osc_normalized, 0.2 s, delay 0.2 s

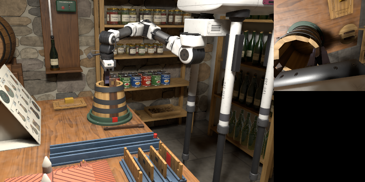R 658 -131 181, 0 -15 -99, 1 -99 15, 14. Base. Camera 935 1109 502, -33 -90 -29, -94 33 2

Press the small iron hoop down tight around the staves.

[0.002, 0.000, 0.003, 0.000, 0.000, 0.000, 0.76, 0.000, 0.000, 0.000]
